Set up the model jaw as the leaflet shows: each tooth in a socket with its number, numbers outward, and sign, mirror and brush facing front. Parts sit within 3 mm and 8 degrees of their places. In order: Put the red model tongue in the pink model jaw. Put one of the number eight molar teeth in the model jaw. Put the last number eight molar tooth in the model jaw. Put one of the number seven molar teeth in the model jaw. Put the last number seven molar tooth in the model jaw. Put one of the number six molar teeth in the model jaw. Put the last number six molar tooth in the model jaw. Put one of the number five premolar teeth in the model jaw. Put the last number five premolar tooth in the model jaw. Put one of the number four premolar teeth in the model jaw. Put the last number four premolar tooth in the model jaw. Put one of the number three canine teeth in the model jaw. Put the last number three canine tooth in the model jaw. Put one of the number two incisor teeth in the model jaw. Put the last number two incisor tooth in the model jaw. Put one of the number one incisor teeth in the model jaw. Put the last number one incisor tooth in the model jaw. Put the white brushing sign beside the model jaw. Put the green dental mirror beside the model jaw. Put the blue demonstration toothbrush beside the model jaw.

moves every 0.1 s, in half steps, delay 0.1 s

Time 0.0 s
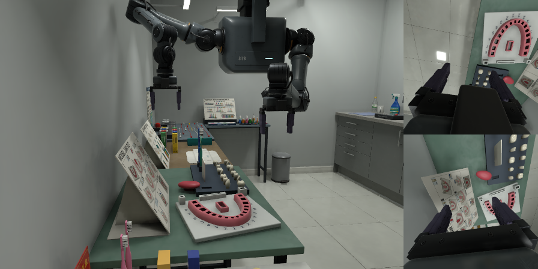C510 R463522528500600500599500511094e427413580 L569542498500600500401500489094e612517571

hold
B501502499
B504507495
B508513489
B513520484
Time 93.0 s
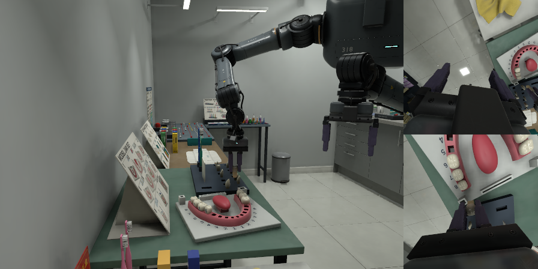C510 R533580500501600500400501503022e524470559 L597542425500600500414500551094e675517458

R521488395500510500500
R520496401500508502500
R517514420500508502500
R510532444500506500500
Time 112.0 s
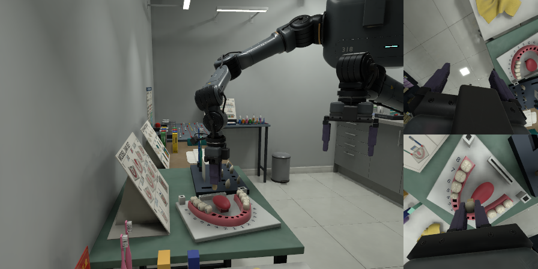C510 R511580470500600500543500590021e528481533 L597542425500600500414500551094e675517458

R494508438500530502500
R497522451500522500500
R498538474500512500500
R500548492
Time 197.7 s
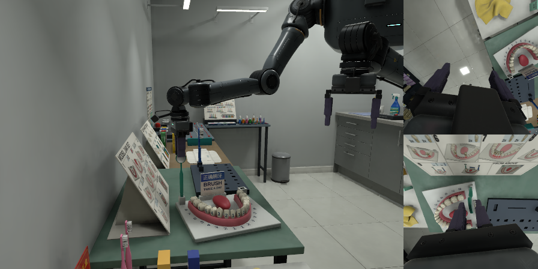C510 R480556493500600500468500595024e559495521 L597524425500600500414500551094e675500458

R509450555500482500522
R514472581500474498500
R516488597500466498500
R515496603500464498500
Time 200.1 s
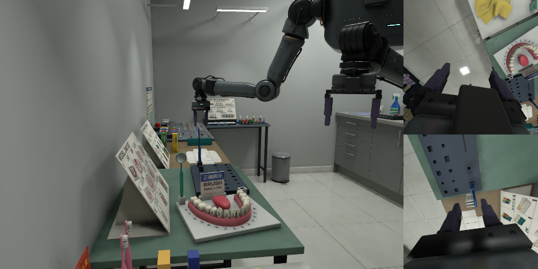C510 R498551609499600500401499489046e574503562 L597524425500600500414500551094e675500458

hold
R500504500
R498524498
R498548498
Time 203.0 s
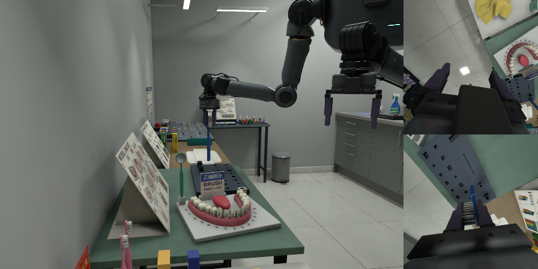C510 R512547577501600501405500532030e598510556 L597524425500600500414500551094e675500458

R541502409498536500500
R541502411500536500500
R541502411500536500500
R541504411500536498500
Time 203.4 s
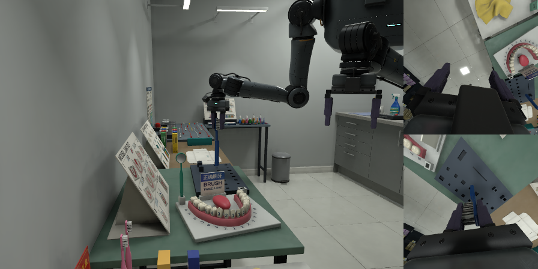C510 R521548557500600501418499557030e608509558 L597524425500600500414500551094e675500458

R539504409498536498500
R539502409498536500500
R541502409500538500500
R541502411500538500500
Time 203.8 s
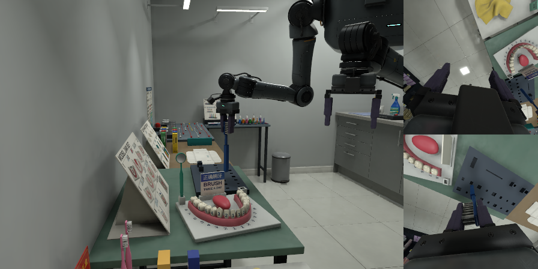C510 R530548536500600500437500578030e611508564 L597524425500600500414500551094e675500458

R539502411500536500500
R538506413500534498500
R533512421498532500500
R522522444498522500500
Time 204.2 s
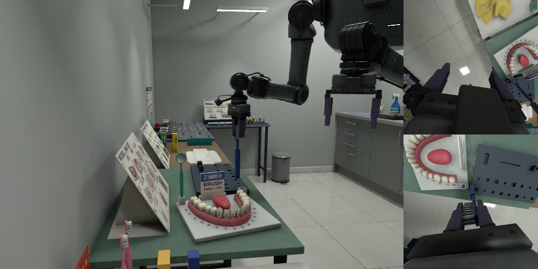C510 R539550517501600500461500592030e607507568 L597524425500600500414500551094e675500458

R512530471500510500500
R504522489500504500500
hold
hold
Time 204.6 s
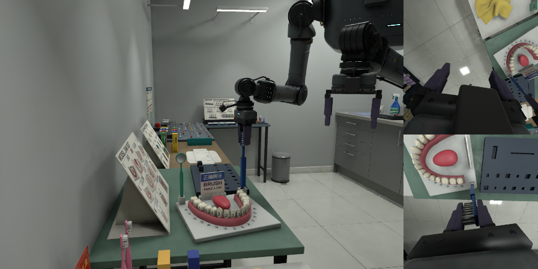C510 R541554511501600500469500595030e607508565 L597524425500600500414500551094e675500458

hold
R500500500
hold
R498502502
R497506503
R498510502
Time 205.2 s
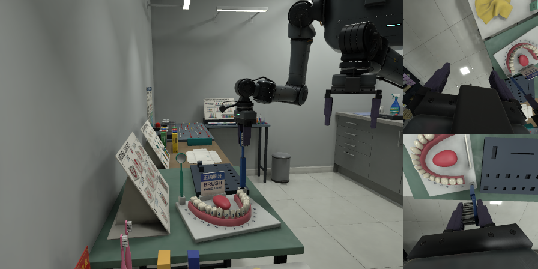C510 R541555511500600500468500595030e608508565 L597524425500600500414500551094e675500458

R500514500
R500514500
hold
hold
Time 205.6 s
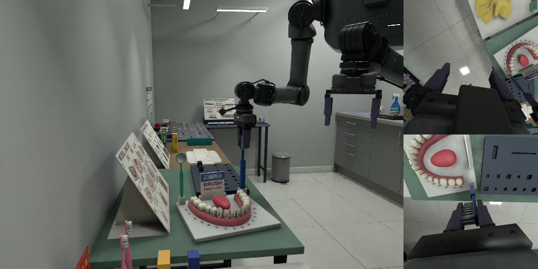C510 R541558511500600500468500595030e609508564 L597524425500600500414500551094e675500458

hold
R500514500
R500528500
R500528500
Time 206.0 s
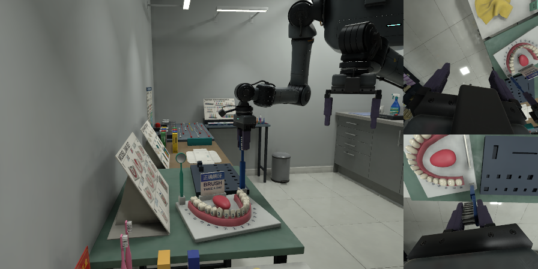C510 R541561511501600500468500595030e611508561 L597524425500600500414500551094e675500458

R500522500
R500512500
hold
hold
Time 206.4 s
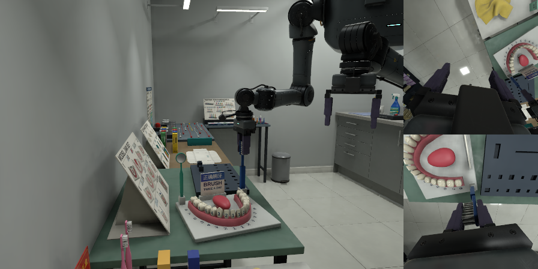C510 R541563511501600500468500595030e612509559 L597524425500600500414500551094e675500458

R502502500500500500514
hold
hold
hold
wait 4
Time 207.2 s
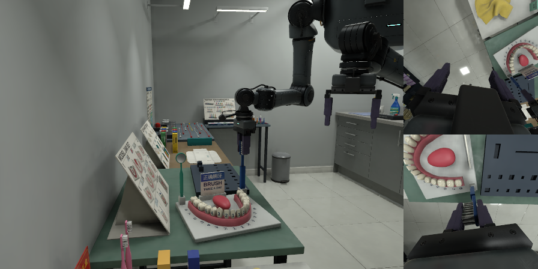C510 R541564511500600500468500595033e612509560 L597524425500600500414500551094e675500458

hold
R500500500
hold
hold
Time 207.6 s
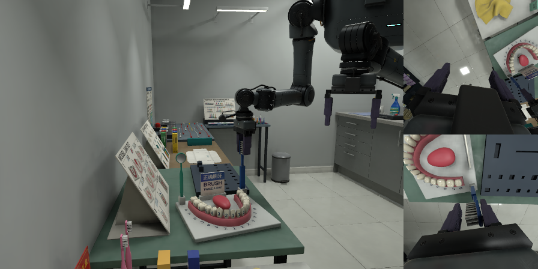C510 R541564511501600500468500595044e612509559 L597524425500600500414500551094e675500458

R500474500
R498448500
R497428503
R500416502
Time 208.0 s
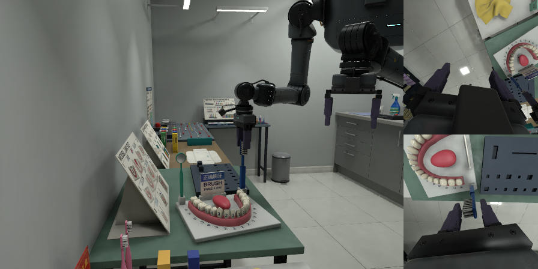C510 R541554511500600500469500595044e607507566 L597524425500600500414500551094e675500458

R500418510
R497430521
R494454545
R492476565500500500540
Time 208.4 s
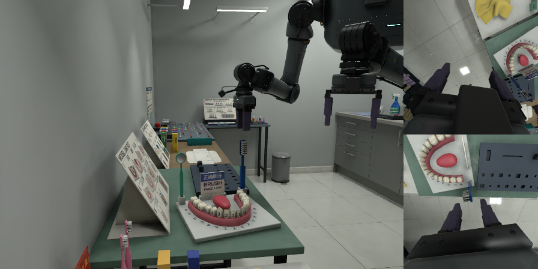C510 R540538517500600500468500595044e601505574 L596524425500600500414500551094e675500458

R494500579500500500540
R490516582500500500540
R492526565502500500540
R496528544502500500533
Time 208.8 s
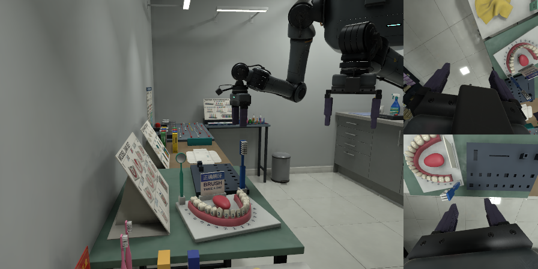C510 R538541533500600500468501595076e611504575 L597524425500600500414500551094e675500458

R497520521
hold
R498500500
hold
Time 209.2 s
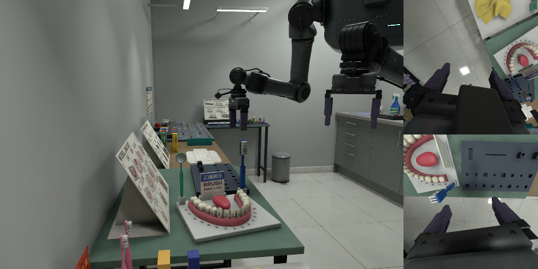C510 R538543536500600500468500595094e613504574 L597524425500600500414500551094e675500458

hold
hold
hold
hold
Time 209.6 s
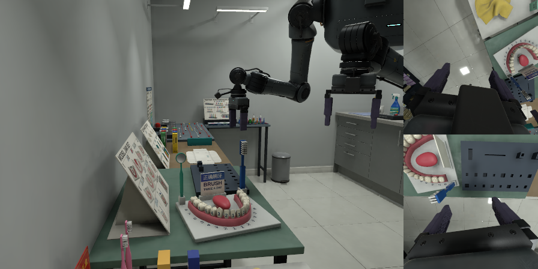C510 R538543536500600500468500595094e613504574 L597524425500600500414500551094e675500458

hold
hold
hold
hold
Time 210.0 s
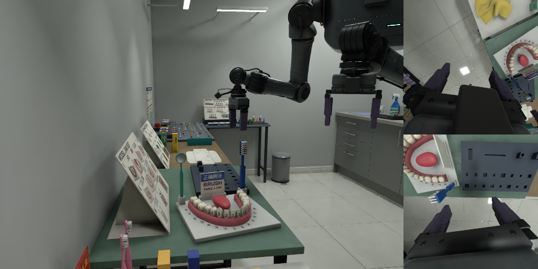C510 R538543536500600500468500595094e613504574 L597524425500600500414500551094e675500458

done
